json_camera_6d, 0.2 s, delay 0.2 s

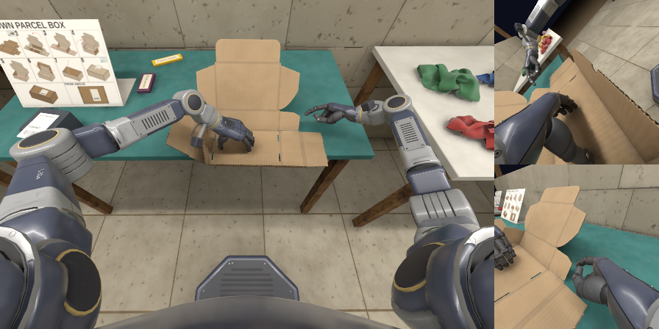R 256 -137 726, -58 54 60, -36 -84 41, 0, tips 33 78 95, 29 110 121, 5 40 64, -10 38 59, -22 37 55. L -42 -61 712, 2 43 90, -100 -2 2, 86, tips 15 4 124, 21 -97 125, 4 -97 126, -12 -98 122, -28 -97 106. Base. Head 0 58. Camera 1367, 0 -53 -85
{"right": {"position": [0.256, -0.137, 0.726], "rotation": [-0.728, -0.019, -0.686, -0.361, -0.840, 0.405], "gripper": 0.000, "thumb": [0.033, 0.078, 0.095], "index": [0.029, 0.110, 0.121], "middle": [0.005, 0.040, 0.064], "ring": [-0.010, 0.038, 0.059], "little": [-0.022, 0.037, 0.055]}, "left": {"position": [-0.042, -0.061, 0.712], "rotation": [-0.025, 0.901, -0.433, -1.000, -0.016, 0.024], "gripper": 0.086, "thumb": [0.015, 0.004, 0.124], "index": [0.021, -0.097, 0.125], "middle": [0.004, -0.097, 0.126], "ring": [-0.012, -0.098, 0.122], "little": [-0.028, -0.097, 0.106]}, "base": [0.000, 0.000, 0.000], "head": [0.000, 1.011]}

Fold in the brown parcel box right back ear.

{"right": {"position": [0.223, -0.126, 0.751], "rotation": [-0.732, -0.063, -0.678, -0.321, -0.846, 0.425], "gripper": 0.000, "thumb": [0.033, 0.078, 0.095], "index": [0.029, 0.110, 0.121], "middle": [0.005, 0.040, 0.064], "ring": [-0.010, 0.037, 0.060], "little": [-0.021, 0.037, 0.055]}, "left": {"position": [-0.044, -0.055, 0.722], "rotation": [-0.027, 0.898, -0.439, -1.000, -0.022, 0.015], "gripper": 0.073, "thumb": [0.017, -0.006, 0.125], "index": [0.021, -0.091, 0.126], "middle": [0.003, -0.101, 0.126], "ring": [-0.012, -0.098, 0.122], "little": [-0.028, -0.098, 0.106]}, "base": [0.000, 0.000, 0.000], "head": [-0.002, 1.010]}
